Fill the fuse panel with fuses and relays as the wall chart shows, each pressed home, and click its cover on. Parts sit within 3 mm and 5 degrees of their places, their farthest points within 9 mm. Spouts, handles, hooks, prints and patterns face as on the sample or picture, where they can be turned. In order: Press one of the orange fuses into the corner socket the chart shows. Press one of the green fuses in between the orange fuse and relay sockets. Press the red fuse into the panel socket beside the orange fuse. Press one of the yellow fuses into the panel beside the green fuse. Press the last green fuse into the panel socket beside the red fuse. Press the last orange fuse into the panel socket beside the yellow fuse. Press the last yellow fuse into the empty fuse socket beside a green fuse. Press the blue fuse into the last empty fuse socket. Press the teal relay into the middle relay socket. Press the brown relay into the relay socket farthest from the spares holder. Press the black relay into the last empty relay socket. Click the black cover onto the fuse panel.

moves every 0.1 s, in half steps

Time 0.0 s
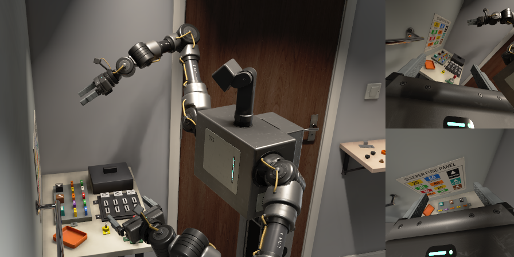C523 R398665696421556474473507596110e500613755 L461696556444507582580477556110e556722495

hold
R500496500 L500496500
R500486500e500486500 L500486500e500486500
R500472500e500472500 L500472500e500472500
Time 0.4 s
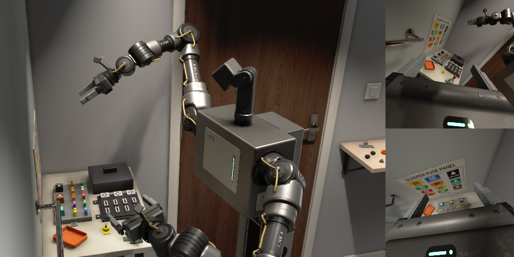C523 R398663696421555474473507596110e500613754 L461694556444507583580477556110e555721495

R500458500e500460500 L502460501e500460500
R502450501e504456498 L502450501e498454499
R502448501e504454498 L501448498e498452499
R501452498e503454500 L501450498e498454499
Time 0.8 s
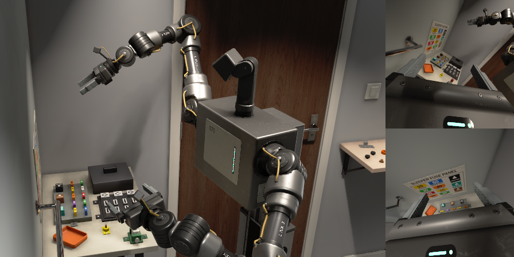C523 R398653697421556474473507596110e500604754 L461685556444507582580478556110e555712495

R500456500e500456500 L500456500e500456500
R500456500e500456500 L500456500e500456500
R500456500e500456500 L500456500e500456500
R500458500e499458502 L500456500e500458500
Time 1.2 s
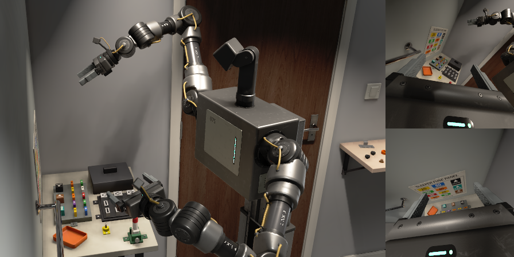C523 R398644697421556474473507596110e501595754 L461675556444507583580477556110e555703495

R500458500e499458502 L500458500e500458500
R500460500e499458502 L500460500e502458501
R500456500e500456500 L500458500e500456500
R500456500e500456500 L500456500e500456500
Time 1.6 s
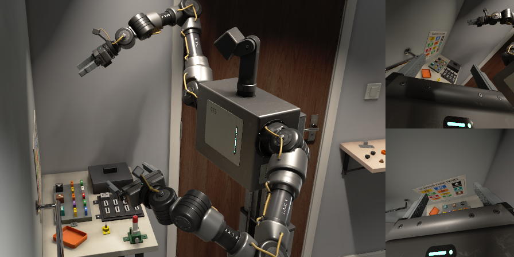C523 R398636697421556474473507596110e500586754 L461668556444507583580477556110e555694495

R500456500e500456500 L500456500e500458500
R500464500e496458502 L502464501e502460501
R500476500e495466504 L502474501e506468502
R500490500
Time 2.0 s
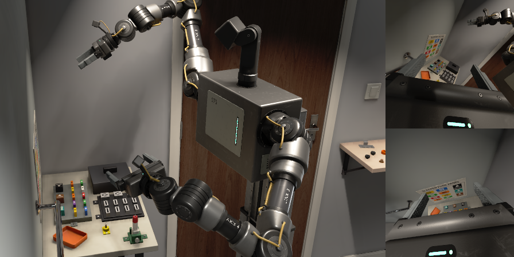C523 R398629697421556474473507596110e500577754 L461660556444507582580477556110e556686495

hold
R500498500
hold
hold
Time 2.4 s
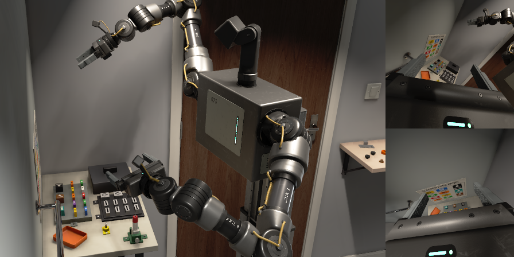C523 R398629697421556474473507596110e500577754 L461660556444507582580477556110e556685495

hold
B499500503
B495500511
B489500524
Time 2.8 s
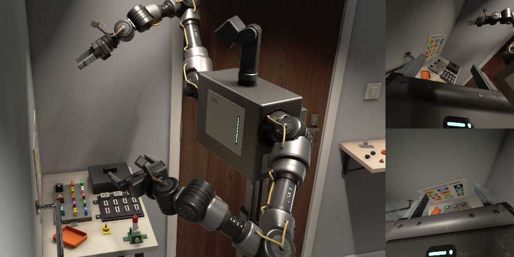C523 R398629695421556473472507596110e499577754 L462660556443507582579477557110e558685496

R504498498 L504498498 B484499537
B479499548
R508496496 L510498497 B475499556
B471498563
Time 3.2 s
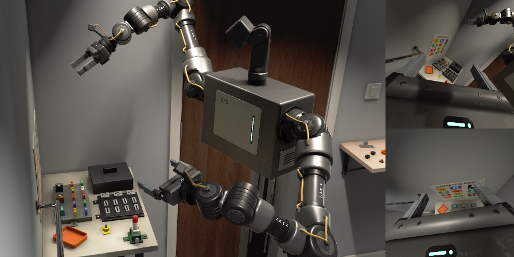C523 R400629673427556460457507590110e491577749 L487660546431507572569477569110e586685501

B468498570
B466498574
B466498575
R502498501 L502498501 B466498575
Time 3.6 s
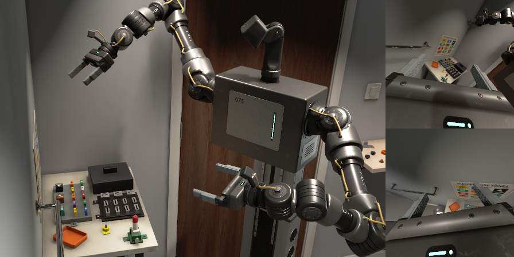C523 R407629648436556447440507580110e481577739 L517660540418507556554477581110e628685518

B467498573
B470498568
B472498563
B476498553
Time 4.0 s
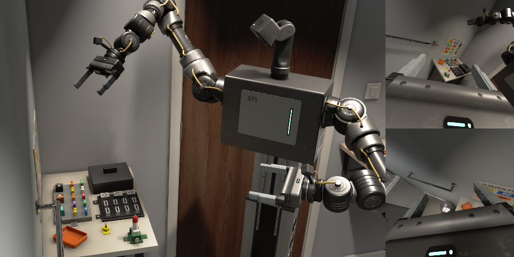C523 R423628620450556433423507563110e473577727 L555660541407507535533477592110e664685543

R496500502 L496500502 B480499543
L494500501 B485499532
R494502501 B490499521
B496499509
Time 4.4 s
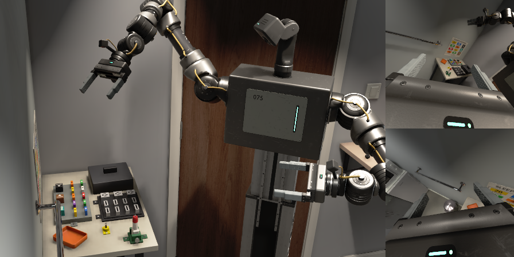C523 R430628612456555429418507557110e470577721 L568660545404507527525478594110e679685558

R496502499 L495502496
hold
hold
hold
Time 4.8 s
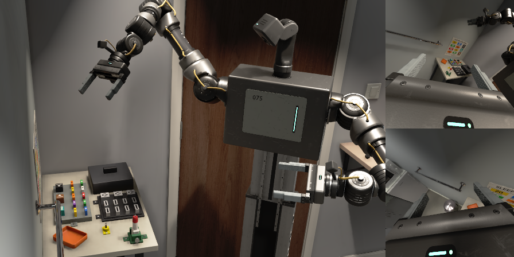C523 R429629612456556429418507557110e470577721 L567660544404507527525477594110e679685558

hold
R498504509501502498460e495506504 B500500500
R492512514502504497460e487516508
R482528524505508494460e474534515
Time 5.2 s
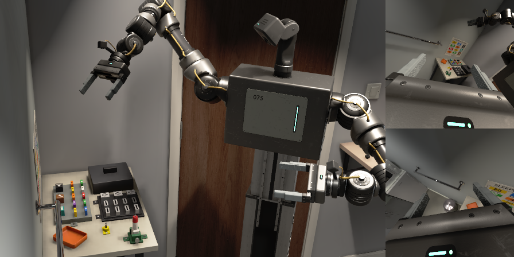C523 R428630614456557431419508558100e469578722 L567660544404507527525477594110e679685558

R477542535508510493460e464548518
R472558544509512492460e468544516
R473566547510514490462e478532513
R473574547510514490500e483526510
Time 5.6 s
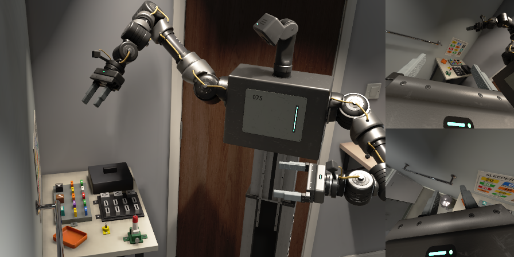C523 R423640621454563437424509564050e463587726 L567660544404507527525477594110e679685558

R475578544510514490500
R474580545510514490500
R471582546510514490500
R470584547509514492500
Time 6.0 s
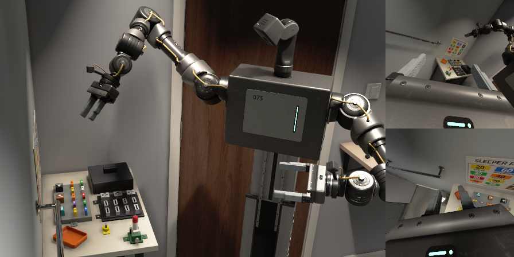C523 R417659632453571447432510573040e459593728 L567660544404507527525477594110e679685558

R471586546509514492500
R473588547510514490500
R474588545510514490500
R474588545510514490500
